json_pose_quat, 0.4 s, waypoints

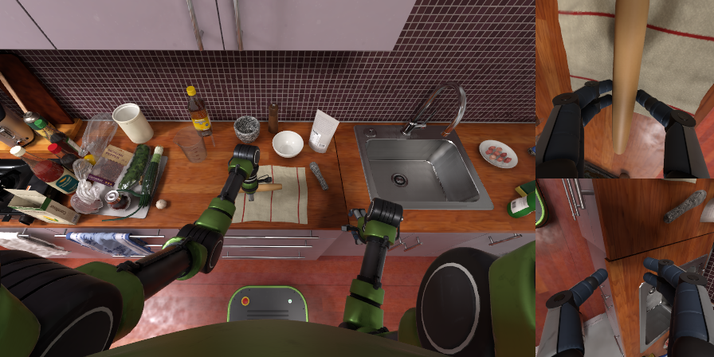R 383 -324 992, 49 0 -87, 87 0 49, 49, tips 0 -33 145, 12 33 146, -12 33 146. L 554 70 948, 28 2 -96, -96 -6 -28, 28, tips 0 22 144, 12 -23 146, -12 -22 146. Base. Head 0 60. Camera 100 -1 1828, 50 0 -87, 0 -100 0
{"right": {"position": [0.383, -0.324, 0.992], "rotation": [0.178, 0.685, 0.683, 0.179], "gripper": 0.049, "thumb": [0.000, -0.033, 0.145], "index": [0.012, 0.033, 0.146], "middle": [-0.012, 0.033, 0.146]}, "left": {"position": [0.554, 0.070, 0.948], "rotation": [0.103, -0.723, 0.676, -0.096], "gripper": 0.028, "thumb": [0.000, 0.022, 0.144], "index": [0.012, -0.023, 0.146], "middle": [-0.012, -0.022, 0.146]}, "base": [0.000, 0.000, 0.000], "head": [-0.001, 1.050]}

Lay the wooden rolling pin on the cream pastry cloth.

{"right": {"position": [0.392, -0.278, 0.977], "rotation": [0.151, 0.690, 0.690, 0.156], "gripper": 0.046, "thumb": [0.000, -0.032, 0.146], "index": [0.012, 0.031, 0.147], "middle": [-0.012, 0.031, 0.147]}, "left": {"position": [0.555, -0.007, 0.928], "rotation": [0.080, -0.703, 0.702, -0.084], "gripper": 0.013, "thumb": [0.000, 0.002, 0.136], "index": [0.012, -0.006, 0.141], "middle": [-0.012, -0.007, 0.141]}, "head": [0.001, 1.049]}
